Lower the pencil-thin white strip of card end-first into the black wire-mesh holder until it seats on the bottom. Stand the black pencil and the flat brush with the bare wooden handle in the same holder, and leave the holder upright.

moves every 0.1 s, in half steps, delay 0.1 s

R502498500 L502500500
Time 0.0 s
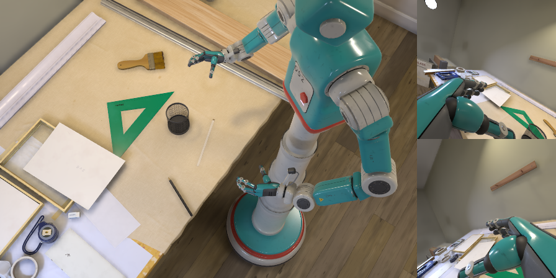C563 R494800464449510414415476547063t510492581i514569582m503570583r492570580l481569568e548759473 L530795373446525580584511553063t510508581i514431582m503430583r492430580l481431568e605758357

Rm500499500
Ri499500500m500487499r500493501l500499501
Rt500500499i497500499m500471490r500472496l501484505
Ri496500498m501464475r501461481l504464497
Rt500499498i497500498m502473472r502466465l505460479
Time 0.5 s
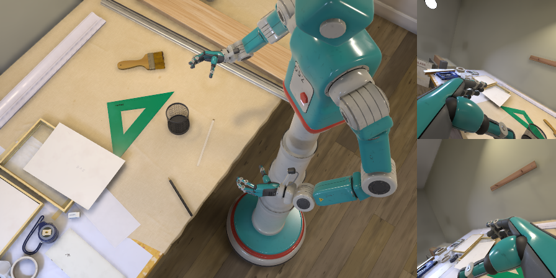C563 R494800465449510414415476547055t510493581i512568582m502548578r492551580l482559572e549758474 L530795373446525580584511553063t510508581i514431582m503430583r492430580l481431568e604758357

Rt500499499m501488479r501484468l503474470
Rr501497482l501492476
Rm500499495l500501490
Rt500501499m500500497l500501495
R496494498502500500500t500506497i500491494 L504490496
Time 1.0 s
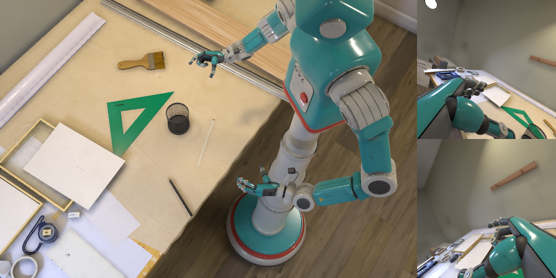C563 R494800464449510414415476547047t510492580i510569580m504529551r494527544l486526541e549759474 L530795373446525580584511553063t510508581i514431582m503430583r492430580l481431568e604758357

R487482494504500498500t500512492i500489492 L507476493
R473468489511500493500t500511493i500490493 L510452483
R462454480519500488500t500510495i501491497 L513424473
R461450470526500485500t500512498i501488499 L518404468
R468454462532500481500t500506500i500497500r500500499 L518396466
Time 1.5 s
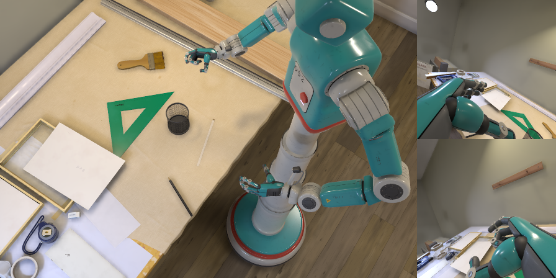C563 R487793461450522416414477545025t510506572i510554573m504529549r494527544l486526539e554754481 L531783369446525580584511553063t510508581i514431582m503430583r492430580l481431568e609752352

R476464459534500480500t500511498i501490497m500500498r500500498l500500499 L516394466
R485472458534500480500t501500500i500497500m500500499r500499500l501500500 L516394466
R488478460534500480500t500499500m500499500 L516396468
R490482461534500480500t500501500i500499501m500500501r500500501 L515400470
R492486461534500480500t501511497i502490496m500500499r500500499l500500499 L513416477
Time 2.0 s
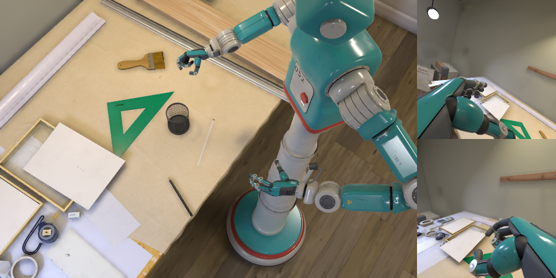C563 R482786451457555428410480538014t510513572i511546572m504529549r494526544l486526539e559751484 L535755360446525580584511553063t510508581i514431582m503430583r492430580l481431568e618733340

R496488463534500480500t500502500i500499500m500500501r500501500l499500500 L510442485e518466502
R498490464534500480500t500499501i499503501m500500501 L507468491e513494511
R500494464532500479500m500500501l500500501 L504486496
R502496462534500480500
R504498462535500478500e465518474
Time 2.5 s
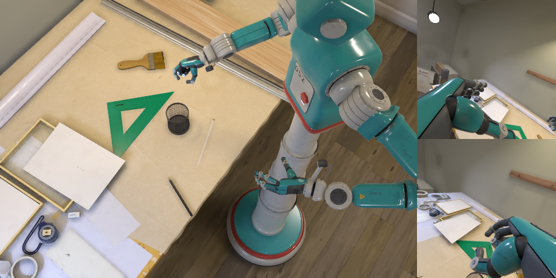C563 R481785441470581450407485532011t510516572i511546573m504529549r494527544l486526539e557756477 L537744357446525580584511553063t510508581i514431582m503430583r492430580l481431568e621724339

R508502463535500478500e463516472
R510506463534500480500e464516466
R514510463534500480500
R520514464534500480500
R530522465532500479500
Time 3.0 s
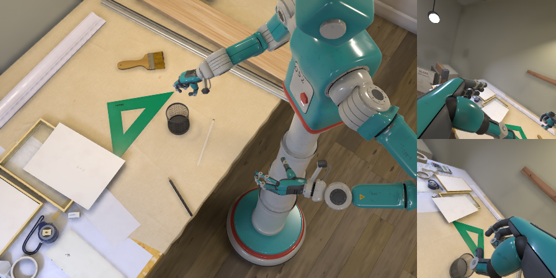C563 R484786432487597478405494529011t510516572i511546573m504529549r494527544l486526540e548761468 L537745357446525580584511553063t510508581i514431582m503430583r492430580l481431568e621724339

R540532466530500481500
R543538475524500487500
R538534484515500492500
R527524495507500495500
hold
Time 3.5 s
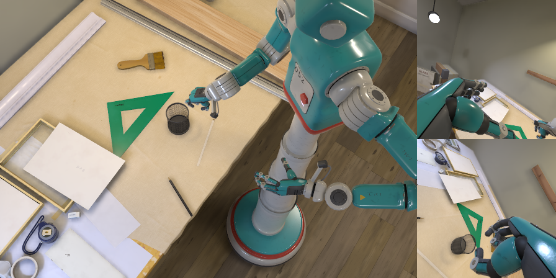C563 R493795425499600500404499528011t510516572i511546573m504529549r494527544l486526540e548764459 L537745356446524580584511553063t510508581i514431582m503430583r492430580l481431568e622724340

hold
R500500502500500500500
hold
hold
hold
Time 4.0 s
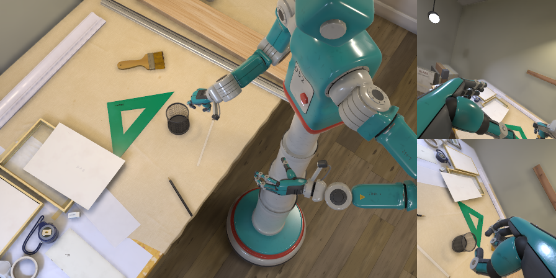C563 R494795425500600500404500528011t510516572i511546573m504529549r494527544l486526540e549764459 L537745357446525580584511553063t510508581i514431582m503430583r492430580l481431568e621724339

hold
R503500506 L503498506
hold
hold
R502498504
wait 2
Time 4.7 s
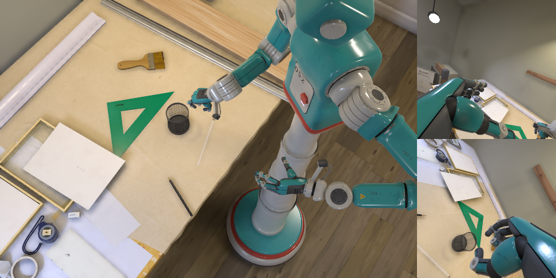C563 R494795425500600500404500528011t510516572i511546573m504529549r494527544l486526540e549764459 L537745357446525580584511553063t510508581i514431582m503430583r492430580l481431568e622724340

R502504502 L502502504
R502512502e503514494 L502510504e500516502
R502520504e507528489 L502520504e500526502
R502528504e509536487 L502528504e500532500
R500536502e507540489 L502536502e500536500
R500544502e507544489 L502544502e498544500
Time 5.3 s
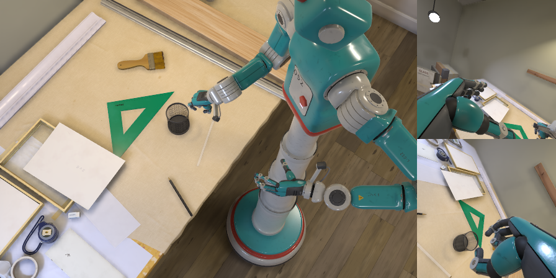C563 R494800425500600500404500528011t510516572i511546573m504529549r494527544l486526540e550769458 L537749357446525580584511553063t510508581i514431582m503430583r492430580l481431568e622729340

R502552504e509546489 L502552504e498548500
R502552504e509546489 L502552504e498550500
R502548504e507546491 L502548504e498548500
R502544502e505546492 L502544504e500544500
R502542502e503544492 L502542502e500544500
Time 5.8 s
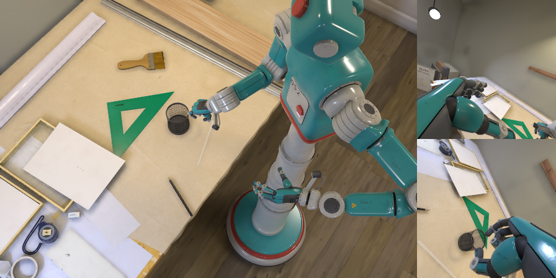C563 R494813425500600500404500528011t510516572i511546573m504529549r494527544l486526540e553781455 L537762357446524580584511553063t510508581i514431582m503430583r492430580l481431568e622741340

R502542502e503544492 L502542502e500542500
R502544502e503544492 L502542504e498544500
R500542504e503544492 L502540504e500542500
R500542504e503544492 L502542502e498544500
R502540502e503544494 L502540502e498542500
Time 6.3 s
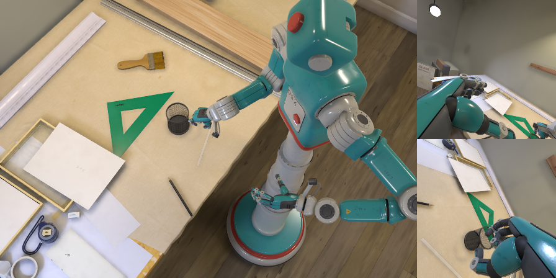C563 R494824425500600500404500528011t510516572i511546573m504529549r494527544l486526540e554792453 L537773357446524580584511553063t510508581i514431582m503430583r492430580l481431568e622753340

R502542502e503544494 L502542504e498544500
R502542502e503544494 L502542504e498544500
R502544504e503544492 L502542504e498544500
R502542504e503544494 L502540502e498542500
R502542502e503544492 L502542502e498544500
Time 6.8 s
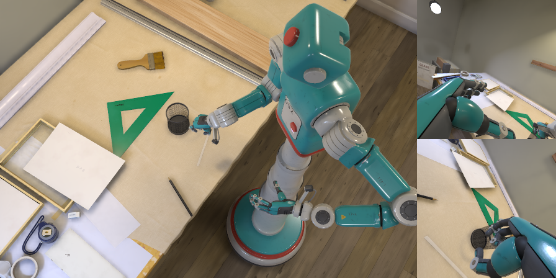C563 R494836425500600500404500528011t510516572i511546573m504529549r494527544l486526540e555804452 L537785357446524580584511553063t510508581i514431582m503430583r492430580l481431568e622764341

R502544502e503544492 L502544504e498546500
R502544502e503544492 L500544504e498546500
R500542502e503544492 L500542502e498544500
R500540502e503544492 L502540502e500542500
R502542502e503544492 L502542504e500544502
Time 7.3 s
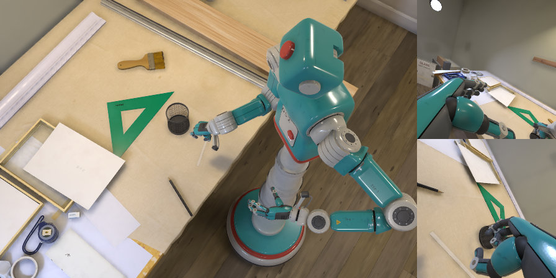C563 R494847425500600500404500528011t510516572i511546573m504529549r494527544l486526540e556815450 L537796357446525580584511553063t510508581i514431582m503430583r492430580l481431568e621776341

R502544504e503544492 L502542504e500544502
R502542504e503544492 L502540502e500542500
R502542502e503544490 L502542502e500544500
R502544502e503544490 L502544504e498546500
R500542502e503544488 L502540504e500544500
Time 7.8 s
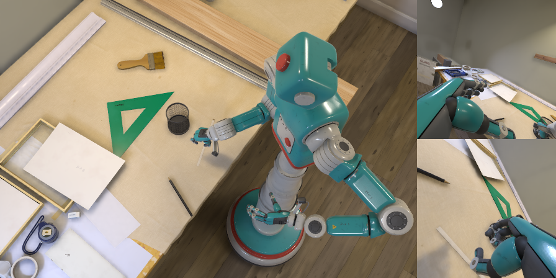C563 R494859425500600500404500528011t510516572i511546573m504529549r494527544l486526540e558827448 L537808357446524580584511553063t510508581i514431582m503430583r492430580l481431568e622787341

R500534502e503544488 L502534502e500538500
R500524502e503538488 L502524502e500530498
R502516502e503522488 L502516502
Re505508489
hold
